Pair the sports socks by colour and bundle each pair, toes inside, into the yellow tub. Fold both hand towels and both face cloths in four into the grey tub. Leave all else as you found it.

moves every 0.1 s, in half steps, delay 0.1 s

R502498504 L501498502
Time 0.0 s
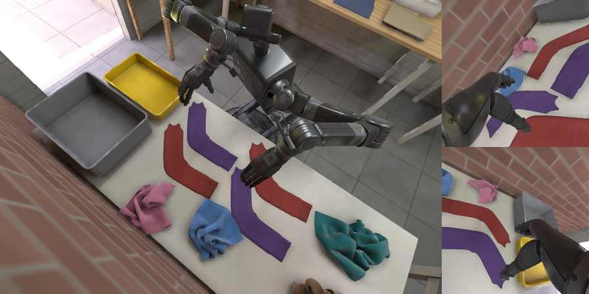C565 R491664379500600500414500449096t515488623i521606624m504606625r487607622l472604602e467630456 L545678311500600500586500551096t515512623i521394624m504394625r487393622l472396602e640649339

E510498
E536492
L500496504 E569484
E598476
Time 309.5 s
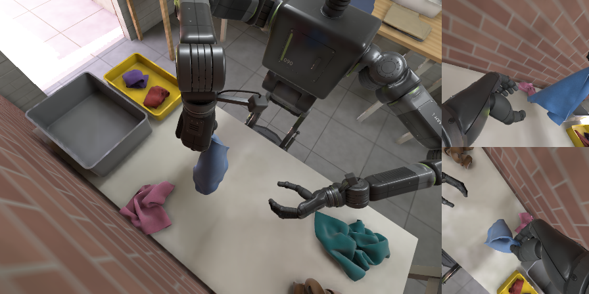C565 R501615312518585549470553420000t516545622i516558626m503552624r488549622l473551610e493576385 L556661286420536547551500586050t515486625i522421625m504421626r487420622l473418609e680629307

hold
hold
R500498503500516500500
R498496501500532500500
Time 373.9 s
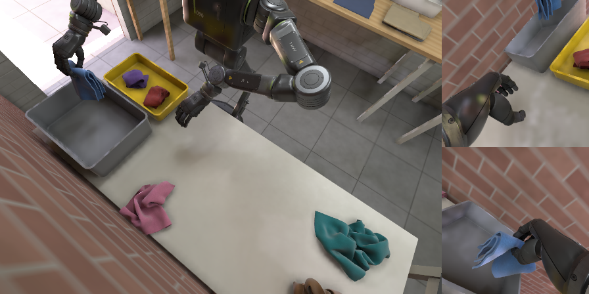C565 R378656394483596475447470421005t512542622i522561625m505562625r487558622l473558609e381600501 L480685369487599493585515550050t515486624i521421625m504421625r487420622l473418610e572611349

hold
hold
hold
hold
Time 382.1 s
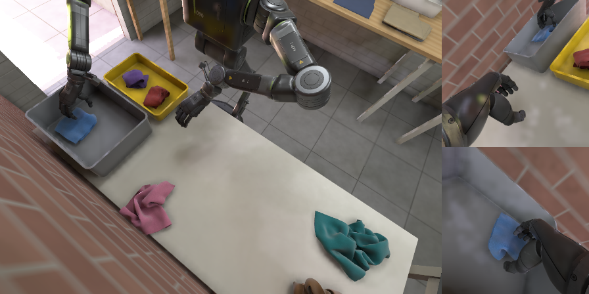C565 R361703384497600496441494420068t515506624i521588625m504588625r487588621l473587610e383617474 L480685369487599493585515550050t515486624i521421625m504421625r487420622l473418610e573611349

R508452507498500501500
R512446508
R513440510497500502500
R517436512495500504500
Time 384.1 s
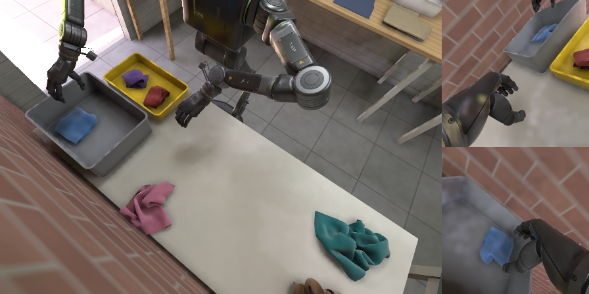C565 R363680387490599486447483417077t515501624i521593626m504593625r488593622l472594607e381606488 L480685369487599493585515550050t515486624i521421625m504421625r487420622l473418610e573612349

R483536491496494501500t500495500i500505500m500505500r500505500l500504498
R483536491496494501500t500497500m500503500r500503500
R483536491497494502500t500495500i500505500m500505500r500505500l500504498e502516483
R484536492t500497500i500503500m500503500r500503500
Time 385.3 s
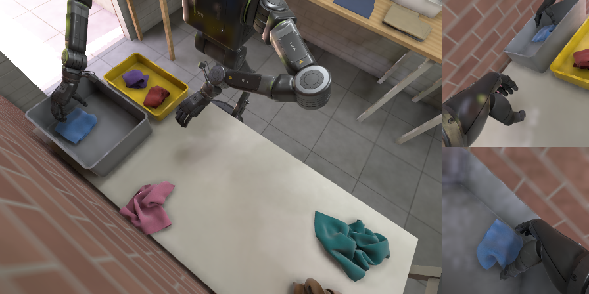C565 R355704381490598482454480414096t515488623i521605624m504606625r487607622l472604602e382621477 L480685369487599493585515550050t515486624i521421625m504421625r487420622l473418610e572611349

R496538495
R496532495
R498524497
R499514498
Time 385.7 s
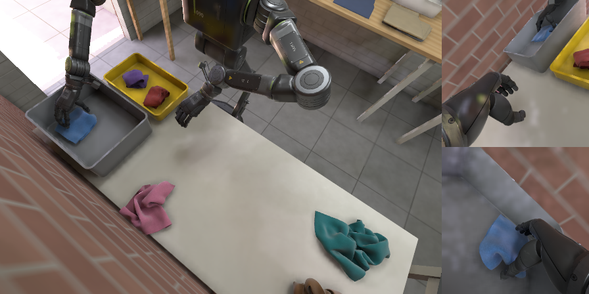C565 R354712379490598482454480414096t515488623i521605624m504606625r487607622l472604602e384627474 L480685369487599493585515550050t515486624i521421625m504421625r487420622l473418610e572611349

R502506496
R508500494
R513498490
R517496486
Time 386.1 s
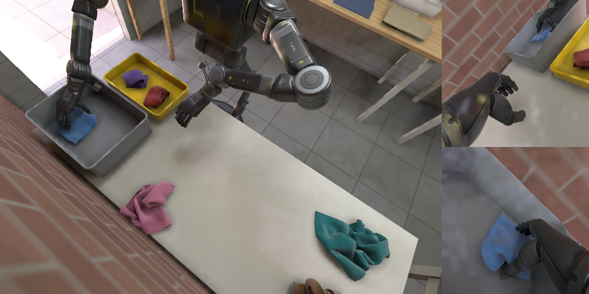C565 R354714378490598482454479414096t515488623i521605624m504606625r487607622l472604602e385629473 L480685369487599493585515550050t515486624i521421625m504421625r487420622l473418610e573611349

R520498484
R523496484
R523498484
R523498484e504502489
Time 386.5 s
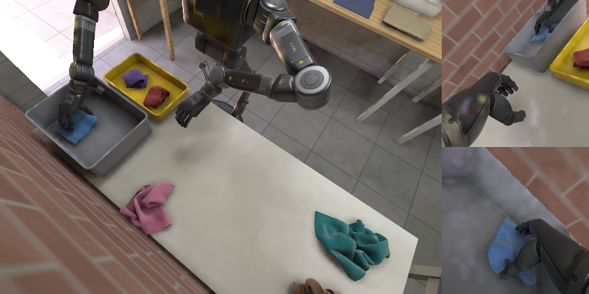C565 R359714375490598482454479414096t515488623i521605624m504606625r487607622l472604602e386630471 L480685368487599493585515550050t515486624i521421625m504421625r487420622l473418610e573611349

R522498485e504500489
R518496488e503500490
R517496489e504502492
R517496489e504502492
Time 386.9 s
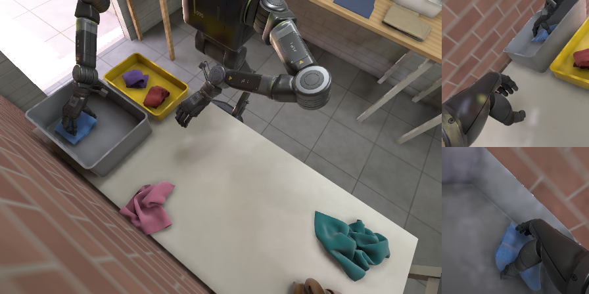C565 R363714372490598482454479414096t515488623i521605624m504606625r487607622l472604602e386631469 L480685369487599493585515550050t515486624i521421625m504421625r487420622l473418610e573611349

R518496488e504502489
R518498488
R517496489
R515496490
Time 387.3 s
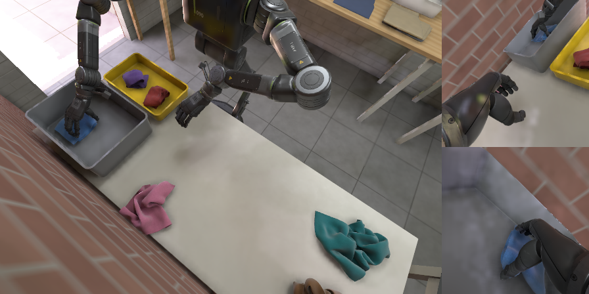C565 R366713369490598482454479414096t515488623i521605624m504606625r487607622l472604602e387631467 L480685368487599493585515550050t515486624i521421625m504421625r487420622l473418610e573611349

R511496494
hold
R501498502
hold
R501494502t500502501i500498501m500498500r500498500l500499501
R504476502500496500500t501505501r500493500l500496502
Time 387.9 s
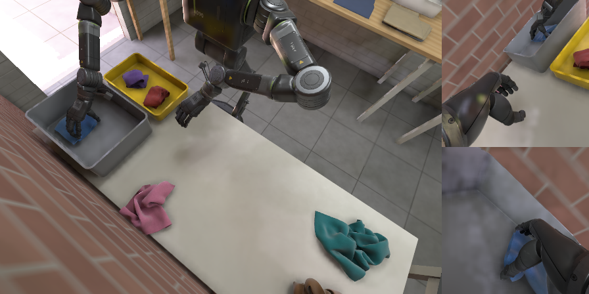C565 R368713368490598482454479414096t515488623i521605624m504606625r487607622l472604602e388632466 L480685369487599493585515550050t515486624i521421625m504421625r487420622l473418610e573611349

R507454505500494500500t500501500m500498500r500498500l500499501
R508446507500492500500t500505501i500496501m500498500r500496500l500497502
R508448507500492500500t500511503i499493502m500496501r500495500l500497502
R508460507502490499500t500503501i500497500m500495500r500497500l500499500e493456508
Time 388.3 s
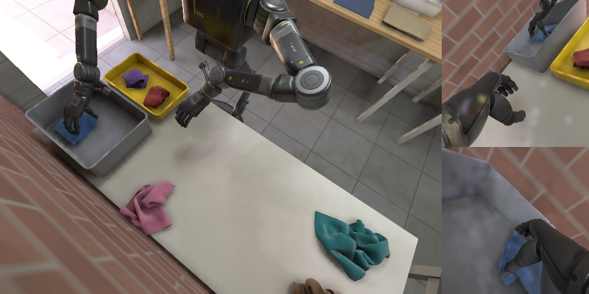C565 R369706369491598482457479412096t515491624i521602625m504604625r488603622l472602604e386627469 L480685368487599493585515550050t515486624i521421625m504421625r487420622l473418610e573611349

R506470508502488499500t500505501i500497500m500498500r500497500l500498501
R506480508502488499500t500495499i500502499r500499500
R506488511502486499500t500500499i500498500m500496500r500497500l499499500
R506492511502484499500
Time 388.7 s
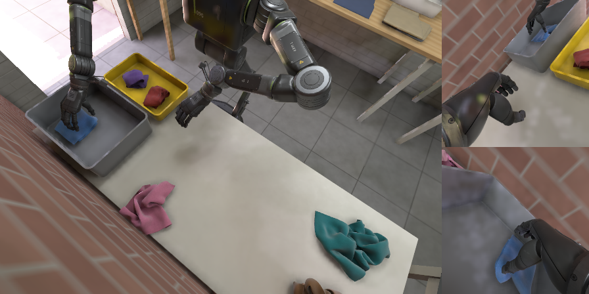C565 R370700370493598482464480409087t515497626i521598626m504600625r488598622l473597606e384619470 L480685368487599493585515550050t515486624i521421625m504421625r487420622l473418610e573611349

R504492512502482499500i500496500m500495500r500497500l500499501
R506492513502480499500t500502499m500497500e501470492
R503492513502480499500t500507501i500498500r500497500l499500500
R501494507500486503500t501519501i500492501m500494500l500499501e511454468
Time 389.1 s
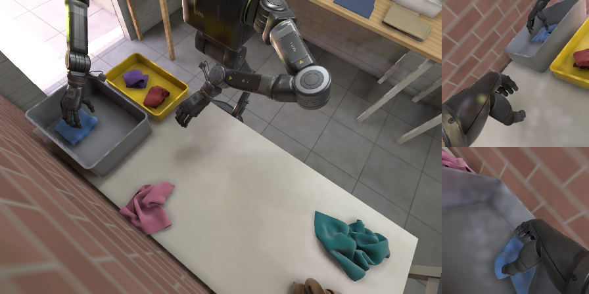C565 R371699372496598482476482405082t515498625i521594626m504595625r488595622l473595607e384613469 L480685369487599493585515550050t515486624i521421625m504421625r487420622l473418610e573611349

R498492504500490503500t500502500i500498500m500498500
R505498509503490498500t500507500i500497500m500497500e513468472
R502494509503490498500t499492499i500502499m500501500e507480487
R502498512503488498500t500496499m500499500r500498500l499500500e500498500
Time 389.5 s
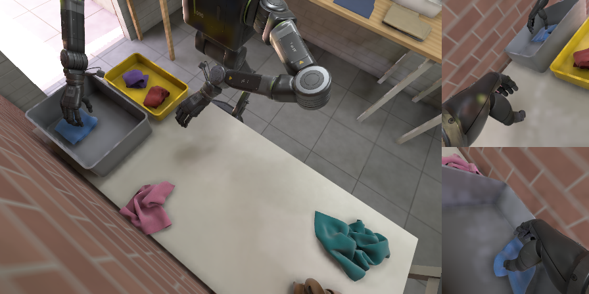C565 R371698373497598482485482403068t515507625i521590626m504591625r488593622l473592608e387605464 L480685368487599493585515550050t515486624i521421625m504421625r487420622l473418610e573611349

R500498516504484499500t500497500
R499498518504476499500t500507500i500498500m500497500r500496500l500499500
R500492516503472500500t500499500i500501500m501500500
R498496520503470500500t500508500i500495501m500498500r500496500l500499500e495510509
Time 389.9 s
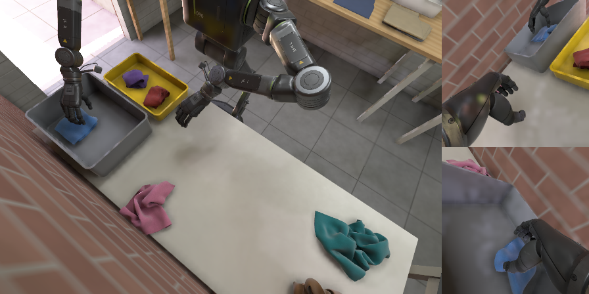C565 R371698376500599485498485401069t515506625i521591626m504590625r488590622l473590609e387604464 L480685369487599493585515550050t515486624i521421625m504421625r487420622l473418610e573612349

R499496521503468500500t500499499i500499500m500498500r500498500e494514512
R497496522506466501500t500502500i500497500m500495500r500497500l499500499e493520511 Le500500500
R499500524506466501500m500496500e495526509
R495494519503468500500i500497500l499502499e497524505
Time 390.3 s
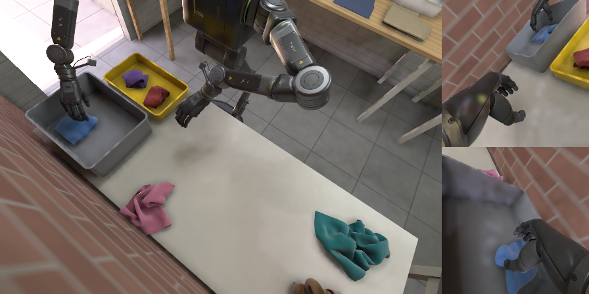C565 R371698380502599488520488403064t515509625i521588626m504587625r488587622l474585610e386607466 L480685369487599493585515550050t515486624i521421625m504421625r487420622l473418610e573612349

R498500514503478500500i500497500e500518503
Rt500504500i500499500m500499500e502504496
Rt500500499l499505498
R501496502t500503500i500498500m500498500l499504498
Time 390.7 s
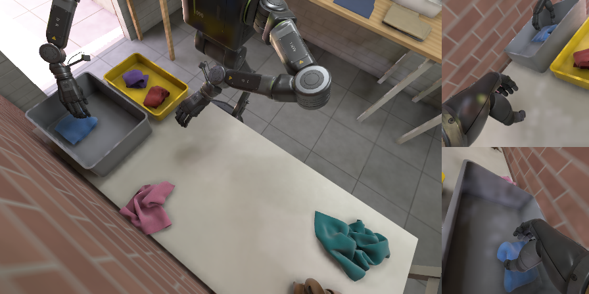C565 R370697383503599491536490407060t515510625i521585626m504585625r488585622l474583611e385610467 L480685369487599493585515550050t515486624i521421625m504421625r487420622l473418610e573611349

R501500502t500499500i500499500m500499500r500499500l499505499
R501514502499494506500t500503500i500500499l499502499e497522500
R500530500497486512500t500500499i500499500m500499500r500498500l499503499e498536504
R500536503496484514500t500503500i500499500l499499499e497544505
